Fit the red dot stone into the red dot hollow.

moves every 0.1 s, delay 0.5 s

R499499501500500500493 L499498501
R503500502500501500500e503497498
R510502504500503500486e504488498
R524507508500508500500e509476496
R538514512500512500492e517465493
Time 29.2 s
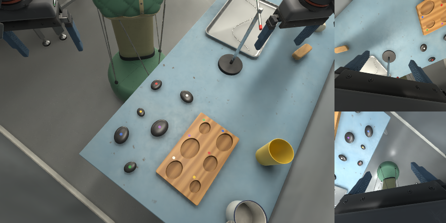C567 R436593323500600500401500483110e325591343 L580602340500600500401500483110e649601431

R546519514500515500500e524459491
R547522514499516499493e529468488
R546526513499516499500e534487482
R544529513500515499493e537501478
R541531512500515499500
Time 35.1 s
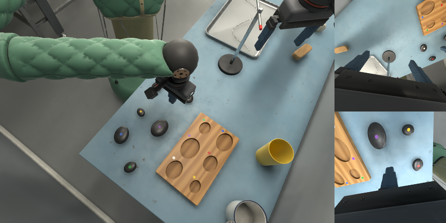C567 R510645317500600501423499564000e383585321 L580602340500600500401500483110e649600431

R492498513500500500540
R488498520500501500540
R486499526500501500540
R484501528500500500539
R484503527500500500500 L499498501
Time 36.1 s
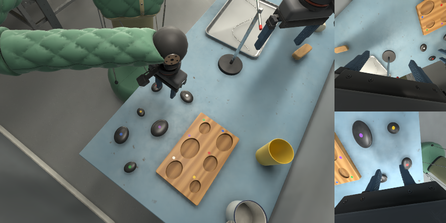C567 R503646328500600500424500565059e377584322 L580602340500600500401500483110e649601431

R498517503e501514498
R499511501e503509499
R499507501
R499501501
R499499501
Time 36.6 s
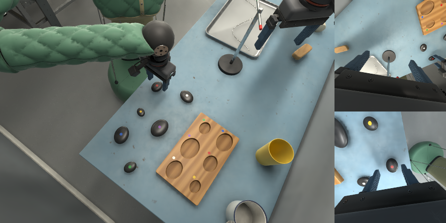C567 R497654339500600499424500565059e372588323 L580602340500600500401500483110e649601431

R499499501500500500460
R499499500500500500460
R499499500500500500460
R499499501500500500460
R499498501500500500490
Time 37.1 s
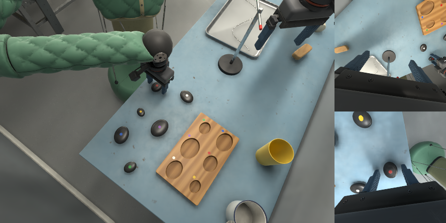C567 R496660339500600500424500565059e372591323 L580602340500600500401500483110e649602430

R499498501500500500490
R499499501500500500490
hold
hold
hold
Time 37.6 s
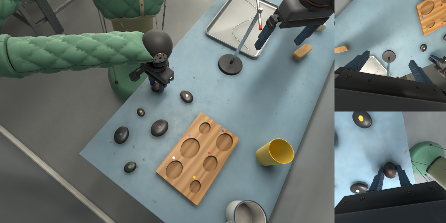C567 R496660339500600500424500565036e372591323 L580602340500600500401500483110e649602430

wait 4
R500499501
hold
hold
hold
R499493500
R501487498
R505479490
R510475480
R516475470
R521479462500499499500
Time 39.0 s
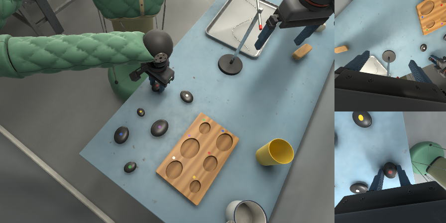C567 R496660339499600500424500565036e372591323 L580602340500600500401500483110e649602430

R523484458e524496495
R523488457499499500500
R523490456
R524493455
R524495456499499499500
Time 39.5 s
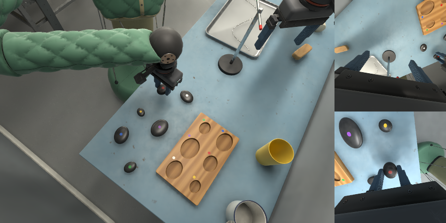C567 R503649329500600500424499565036e376586322 L580602340500600500401500483110e649602430

R523497456
R523499456
R524500456
R525502455499499499500
R524503456
